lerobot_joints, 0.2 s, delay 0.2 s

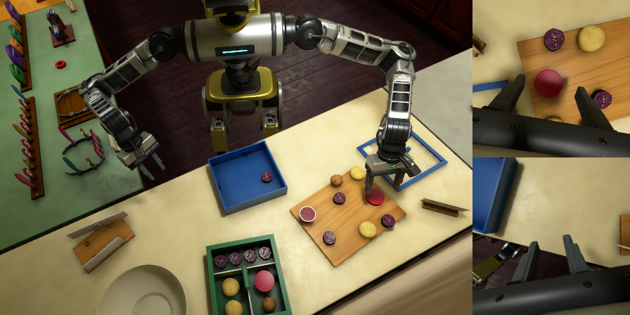R joints 24 65 -16 123 -101 91 -10, 388 -276 157, 22 26 -94, 77 -64 0, 36. L joints 24 72 -28 103 -115 73 27, 454 426 90, 34 3 -94, 9 -100 0, 76. Torso joints 418. Base. Camera 854 44 940, -54 -7 -84, 1 100 -9
{"right_j1.pos": 23.7, "right_j2.pos": 64.6, "right_j3.pos": -16.0, "right_j4.pos": 123.5, "right_j5.pos": -101.2, "right_j6.pos": 90.6, "right_j7.pos": -10.0, "right_grip.pos": 33, "left_j1.pos": 24.0, "left_j2.pos": 72.3, "left_j3.pos": -28.0, "left_j4.pos": 102.8, "left_j5.pos": -115.2, "left_j6.pos": 72.7, "left_j7.pos": 27.0, "left_grip.pos": 69, "t1.pos": 417.6, "forward.pos": 0.0, "left.pos": 0.0, "turn_left.pos": 0.0}

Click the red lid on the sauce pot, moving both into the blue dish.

{"right_j1.pos": 23.7, "right_j2.pos": 64.6, "right_j3.pos": -16.0, "right_j4.pos": 123.5, "right_j5.pos": -101.2, "right_j6.pos": 90.6, "right_j7.pos": -10.0, "right_grip.pos": 33, "left_j1.pos": 20.2, "left_j2.pos": 69.1, "left_j3.pos": -30.6, "left_j4.pos": 99.3, "left_j5.pos": -119.7, "left_j6.pos": 66.6, "left_j7.pos": 26.8, "left_grip.pos": 69, "t1.pos": 417.6, "forward.pos": -0.2, "left.pos": 0.0, "turn_left.pos": 0.0}
